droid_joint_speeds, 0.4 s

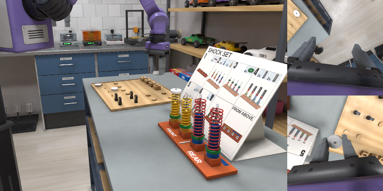R joints 145 15 -37 114 29 -35 -37, 368 -493 980, 0 0 -100, 17 99 0, 36. L joints 155 13 23 102 -4 -72 49, 490 166 1153, 0 0 -100, 0 100 0, 94. Torso joints 837. Base. Camera -593 -950 1220, 83 45 -31, 48 -88 0

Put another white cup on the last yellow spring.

[0.28, 0.23, -0.61, -0.02, -0.03, -0.17, -0.06, 0.99, 0.00, 0.00, 0.00, 0.00, 0.00, 0.00, 0.00, 0.00, 0.000, 0.000, 0.000, 0.000]
